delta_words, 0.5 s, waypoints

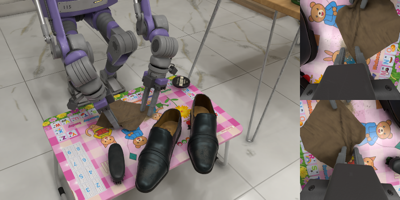R -110 678 711, 33 94 10, 29 0 -96, 19. L -4 677 778, -24 94 -25, -72 0 69, 26. Camera 979, 1 63 78, 100 -1 0

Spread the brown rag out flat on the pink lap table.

R left 1 up 14 tipaway 0 open 7 L left 1 up 17 away 1 tipaway 0
